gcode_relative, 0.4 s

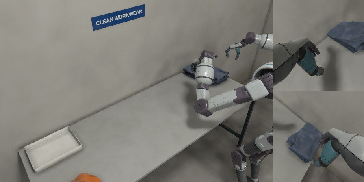R 654 -396 1086, 0 0 -100, 99 17 0, 64, tips 21 15 153, 29 100 154, 6 101 154. L 691 67 1078, 0 -1 -100, -98 18 0, 64, tips 21 -16 153, 30 -100 155, 6 -100 154. Base. Camera -443 1543 2176, 67 -46 -58, -60 -80 -4

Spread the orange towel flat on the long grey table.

T1 G91 G1 X0.0 Y0.0 Z0.0 A0.0 B0.0 C0.0 S64.2
M100 (base) -1.7 43.8 -0.1
